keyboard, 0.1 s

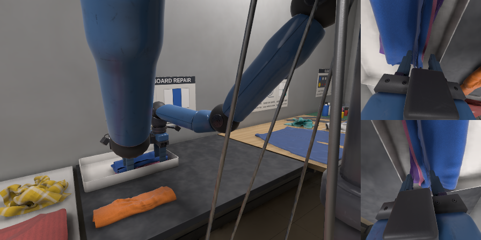R -106 340 834, -3 100 6, -50 -7 86, 46. L -234 341 757, -3 100 6, 51 7 -86, 46. Base. Camera 388, -1 20 98, 100 4 0

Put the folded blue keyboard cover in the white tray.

R> d1 r5 s2 L> d1 r5 s2
